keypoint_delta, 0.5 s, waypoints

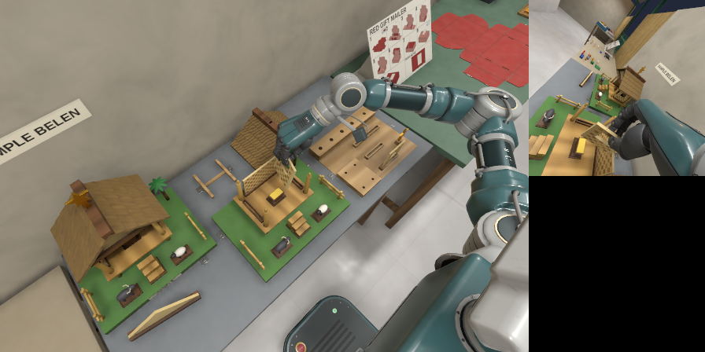R 47 628 427, -21 98 -3, -89 -21 -41, 1, tips 15 37 124, 24 53 125, 6 53 125, -10 40 61, -20 39 54. Base. Camera 897, -2 86 51, 100 2 0

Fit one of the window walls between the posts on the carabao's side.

R423564461486497483500498479t502515495i498492497m500492496r500500500l500501500 B500500500
